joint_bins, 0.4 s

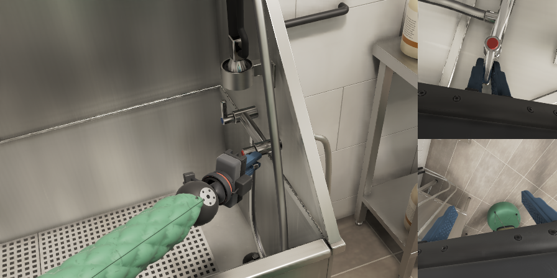R joints 116 11 -99 62 -65 98 -129, 895 63 1155, 0 0 -100, 0 -100 0, 110. L joints 68 122 -77 134 141 1 42, 522 610 1002, 96 -20 -20, 20 -5 98, 14. Torso joints 498. Camera -229 295 1736, 67 38 -63, 44 -90 -8

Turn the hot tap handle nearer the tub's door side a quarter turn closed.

128 128 128 128 128 128 128 255 98 133 162 118 126 93 197 0 128
